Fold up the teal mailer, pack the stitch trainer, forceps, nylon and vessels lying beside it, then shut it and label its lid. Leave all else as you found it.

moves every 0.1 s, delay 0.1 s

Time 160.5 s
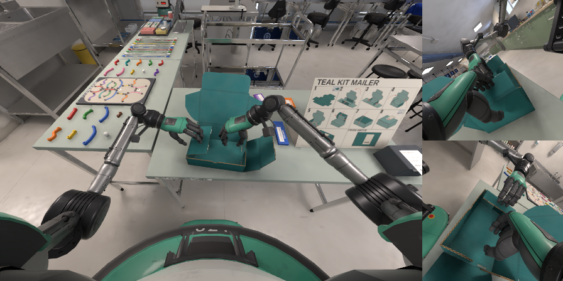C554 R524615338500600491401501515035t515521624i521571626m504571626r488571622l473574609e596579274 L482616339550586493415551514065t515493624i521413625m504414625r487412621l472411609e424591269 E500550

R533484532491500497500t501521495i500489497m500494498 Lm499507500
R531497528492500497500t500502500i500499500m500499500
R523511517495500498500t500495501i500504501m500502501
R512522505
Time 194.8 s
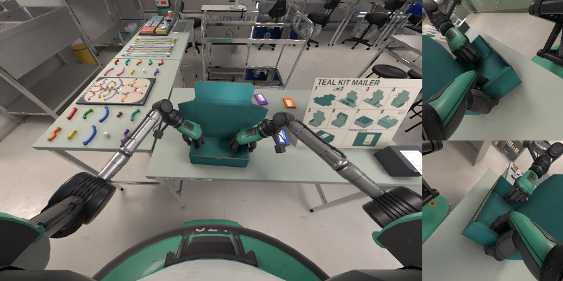C554 R536632337501600500401501510035t516521624i521571625m504572624r488571621l472573609e602580265 L483632344499600500402499518003t516461623i520443624m504443624r487445622l473444609e427587277 E500550

Rt500499500i500502500
Rt501504499i500499500m500501500
Rt501510498i500495499m500498499 Lt504467482r501504499
Rt501516497i500494499m500496499r500498500
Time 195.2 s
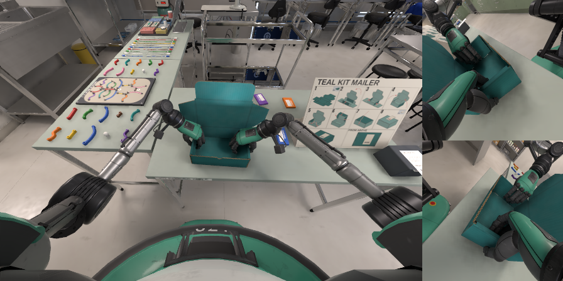C554 R535632337501600501400500510040t515518624i521573625m504574625r488571621l472573609e602580265 L483632344500600499402500518003t516460623i520442624m503443624r487444622l473444609e427587277 E500550

Rt501519496i500493499m500496499
R500500500t502529492i500488498m500494499r500497499 Lr500503499
R501500499t503534488i500486496m500494498r500496499
R502500499t503536487i500484495m500492498r500496499l500499500
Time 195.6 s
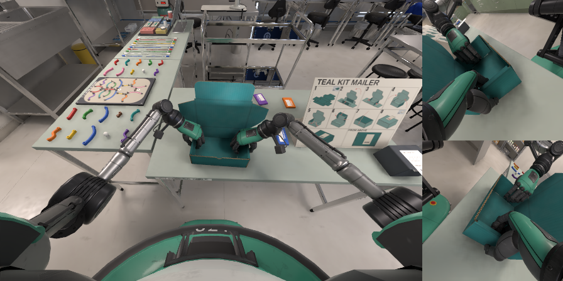C554 R536633337501600501401501510027t516525623i521566624m504569624r488569621l472573609e602580265 L483632344499600500402499518003t516461623i520442624m503443624r487445622l473444609e427587277 E500550

R501500500t503533487i499483495m500491498l500494500
R501499500r500497500 Lr501502499
R501499500t503531487i499482494m501491498l500494500
R501499500t504532487i500481494m501491498r500497500l500496500
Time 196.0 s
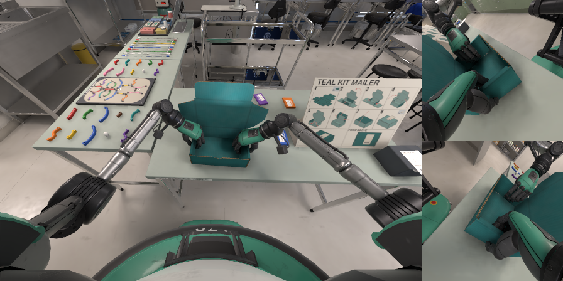C554 R538633336501600501401501510018t515531622i520564624m504565623r488565620l472568609e603579264 L483632344499600500402500518003t516461623i520442624m503443624r487444622l473444609e427587277 E500550

R501499500t504532487m501491498r500497500l500495500 Lr500504498
R501499500i500483494m500492498l500496500
R500498500t503529487m500494499r500498500l500496500
R500498500i499486495m500494499r500498500l500496500
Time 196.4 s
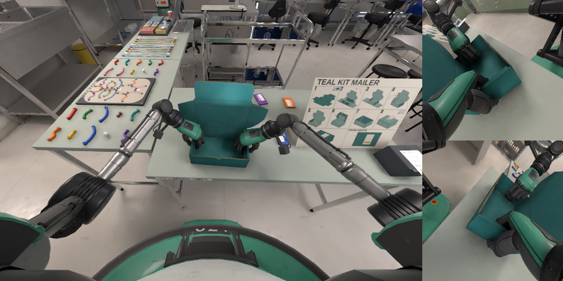C554 R539633336501600501401501510004t516538622i521556623m504558622r488562620l472562609e603579264 L483632344499600500402499518003t516461623i520442624m503443624r487445622l473444609e427587277 E500550

R501499499t503528487i499485495m500493498r500498500
Ri499483494m500491497r500498500l500497500
R500499500t503529486i499482493r500498500l500497500
Ri499482492m500490496r500498500
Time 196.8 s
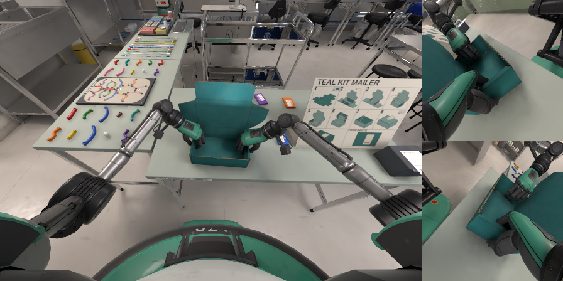C554 R540633336500600501400500510004t516538622i521556624m504557624r488560620l472558609e604579263 L483632344500600499402500519003t516461623i520442624m503443624r487444622l473444609e427587277 E500550

hold
Rt503530485r500497499l502498499
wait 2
Rt502522490i498488495m501493497r500499500l500499500
Rt500507498i499497499m500498499r500499500l499500500
R499500500500500500500t500499500i500501500m500501500r500501500l500501500
Rt500499500i501501500m500502500r500502500l500502500
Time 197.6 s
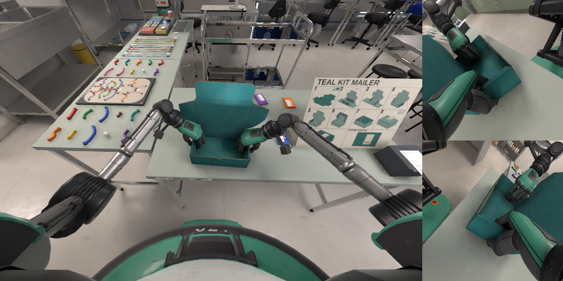C554 R540632336500600501400500510004t516537623i522556624m504557624r488558621l472558609e604579263 L483632344500600499402500519003t516461623i520442624m503443624r487444622l473444609e427587277 E500550

R500500500t500499499i501502500m500502500r500503500l500503500
Rt500499499i500502500m500502500r500503500l500503500
Ri500502500r500501500
Ri500501500
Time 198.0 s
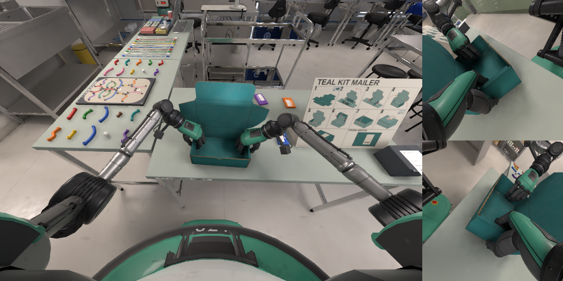C554 R540632336500600500400500510010t516534623i523558624m503559624r488561620l472560609e604579263 L483632344500600499402500519003t516460623i520442624m503443624r487444622l473444609e427587277 E500550

Rt500501500
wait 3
R500499503t500502500
R500499506
R500498508
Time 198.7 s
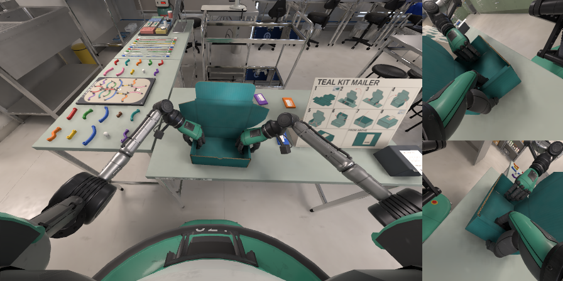C554 R540632337500600501400500510011t516533623i523559624m503560624r488561620l473561609e603579264 L483632344500600499402500519003t516460623i520442624m503443624r487444622l473444609e427587277 E500550

R501498508t500502499
hold
Rt501503498
Lt502468482i500519492
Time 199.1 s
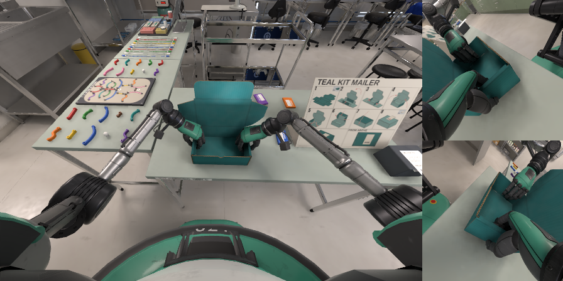C554 R540632339500600500400500510011t516533623i523559624m503560624r488561620l473561609e602579266 L483632344500600499402500518003t516460623i520441624m503443624r487445622l473444609e427587277 E500550

Rt501504499
Rt499497501i498500501m501500501r500500501l500498500
Rt498495502i498498501m501497501r500497501l500496500
Rl500496500
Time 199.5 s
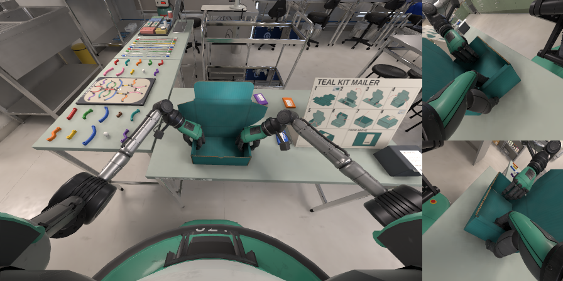C554 R540632339500600501400500510012t516533623i522560625m504560625r488561621l472560609e602579266 L483632344500600499402500518003t517460623i523441625m503443624r487445621l473444609e427587277 E500550

Ri500495500m500496500r500496500l500496500
Ri500495500m500495500r500495500l500501500
Rt500499500i500495500r500495500l500501500
Rt500501500i500496500m499500500r499500500l501500500
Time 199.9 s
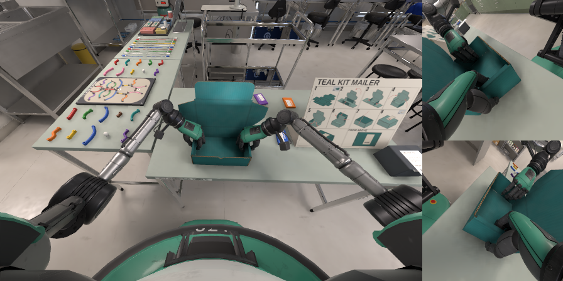C554 R540632339500600501400500510011t515529624i521555626m504556625r488556622l472558609e602579266 L483632344500600499402500518003t517460623i523441625m503443624r487445621l473444609e427587277 E500550

Rt501510498i499496498m500499499r500498499l500499500
Rt502523493i499490495m500495497r501496498 Lt500468482i497520491r501504499
Rt504534485i498483491m501491495r501495498l500499500
Rt504534483i499481490m501490495r501495498l500498500
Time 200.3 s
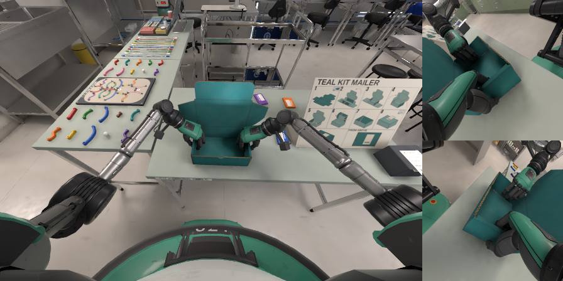C554 R540632339500600501400500510005t515534623i521553625m504555625r488556622l473557609e602579266 L483632344500600499402500518003t518460623i525441625m503443624r487445622l473444609e427587277 E500550

Rt504534483i497480490m501489495 Lm501506498r500502499
Rr501495498
Ri498479490m500489495l501498499 Li494521490
Ri499479490l502497499
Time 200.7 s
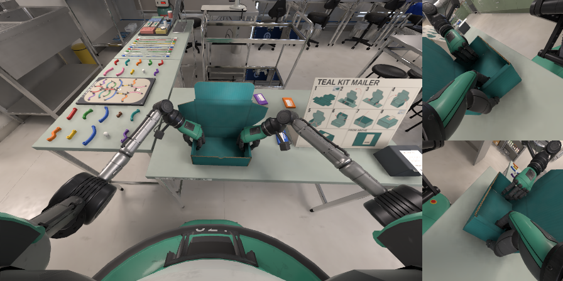C554 R540632339500600501400500509004t515535623i520553625m505554625r488556622l472557609e602579266 L483632344500600500402500518003t519460623i526441625m504443624r487445622l473444609e427587277 E500550

R498500500 L498500498
R488500494500500500500 L487500493r501504499
R476500487 L476500486500500500500
R470500483 L469500482500499500500
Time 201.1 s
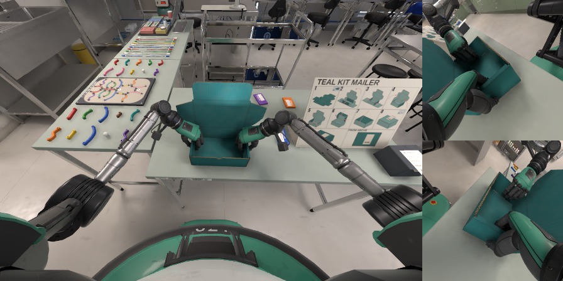C554 R537632338500600500400500509004t515535623i522553625m504554625r488555621l473556609e601579266 L480632342500600500402500518003t517460623i522441625m504442624r487445622l473444609e425587275 E500550

R471500484500500500500 L471500482m501507497r501502499
R482500490 L481500489
hold
R500500500 Lt500469483r500504498
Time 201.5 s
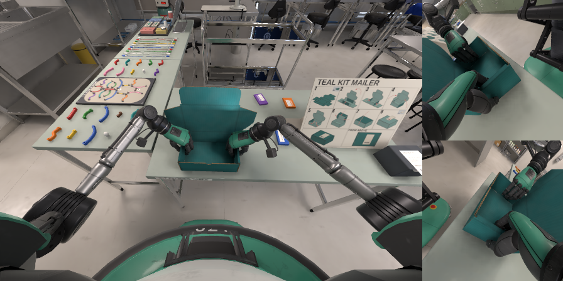C554 R528632333501600500400500508004t515535623i522552625m504554625r488555621l473556609e600581265 L471632337500600500402500517003t517460623i522441625m504442624r488444622l473444609e417588268 E500550

hold
Rt503526489i498485493m501492496r500496498l501499500 Lt499476488i498516493m500505497r500503499
Rt501509497i499495498m500497499r500499499 Lt499491497i499506498m500502499r501501500
Rt500499500i500501500m500501500r500501500l500501500 Lt500501500i500499500m500499500r501499500
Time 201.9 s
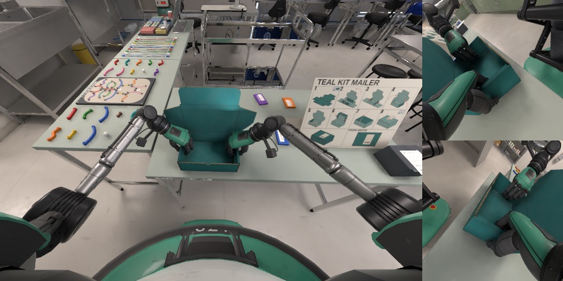C554 R527632332500600500400500508004t515535623i521553625m504554625r488555621l473556609e600581265 L471632337500600500402500518003t517460623i520441625m504442624r488444622l473444609e417588268 E500550

Rt500499500i501501500r500501500 Li501499500m500499500r500498500l500498500
Rt500499500i501502500m500502500r500502500l500502500 Lt500501500i501498500m500498500r500498500l500497500
Rt500498500i500502500m500502500r500503500l500503500 Lt500502500i501498500m500498500r500497500l500496500
Rt500495500i500507500m500508500r500506500l500507500 Lt500507500i501494500m500494500r500493500l500492500
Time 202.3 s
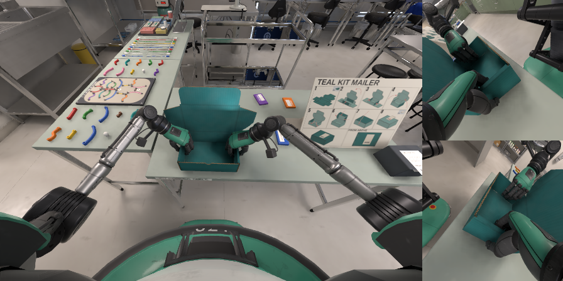C554 R527632332500600500400500509009t515532624i522555625m504556625r488557621l473558609e600581265 L471632337500600500402500518008t517462623i521438625m504440624r488442622l473442609e417588268 E500550

Rt500489500i500514500m500513500r500510500l500511500 Lt499516500i500487500m500489500r500492499l501489500
Rt500486501i500517500m500514500r500511500l499515500 Lt499519501i499483500m500485501r500488500l500484501
Rt500484501i500519500m500515500r500514500l500513501 Lt499520501i499482500m500483501r500485500l500484501
Rt500488500i500514500m500514500r500512500l500515500 Li499490500l500488500
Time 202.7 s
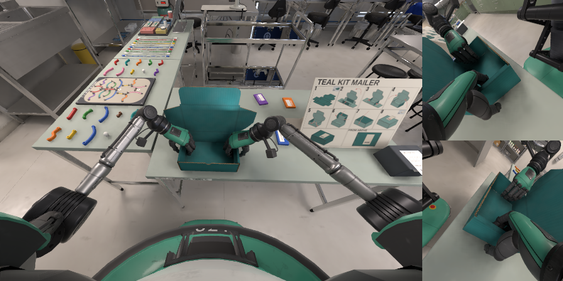C554 R528632332500600500400500509035t515521624i521570626m504570625r488568621l472571609e600581265 L471632337500600500402500518038t516478624i521423625m504427625r488431622l473428610e417588268 E500550

Rt500494500r500512500l501511500 Lt499507500i500497500r499489500l500491499
Rt500498500l500507499
hold
Li500501500
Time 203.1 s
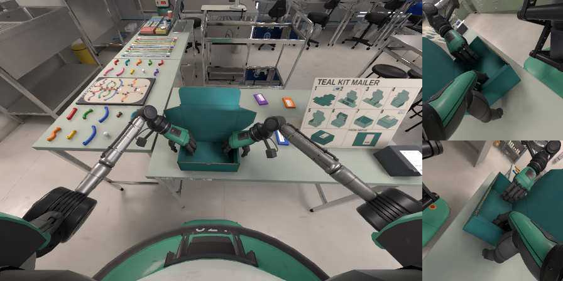C554 R528632332500600500400500509055t515512624i522581625m504582625r488581621l473584609e600581265 L471632337500600500402500518055t515488624i521417625m504418625r487419622l473416609e417588268 E500550

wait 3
R500497500 L500498500
R500486500 L500485500
R500472500 L500471500
R500463500 L500461500
